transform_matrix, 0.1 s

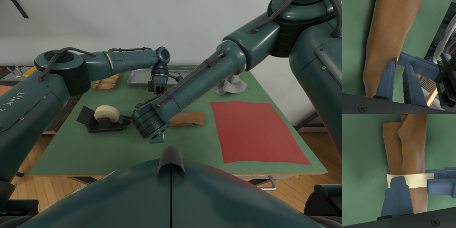R 374 44 846, 55 -1 -84, 83 12 54, 0. L 419 43 871, -75 1 -66, -65 -11 75, 14. Base. Head 0 50. Camera 106 0 1228, 64 0 -77, 0 -100 0
right matrix: -0.094 0.833 0.545 0.374 0.993 0.119 -0.010 0.044 -0.073 0.540 -0.838 0.846; gripper: 0.000
left matrix: 0.066 -0.654 -0.754 0.419 -0.994 -0.109 0.007 0.043 -0.087 0.749 -0.657 0.871; gripper: 0.014
base: 0.000 0.000 0.000
head: 0.001 0.872

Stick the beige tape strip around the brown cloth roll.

left matrix: 0.065 -0.653 -0.754 0.419 -0.994 -0.108 0.008 0.044 -0.087 0.749 -0.656 0.871
head: 0.003 0.872
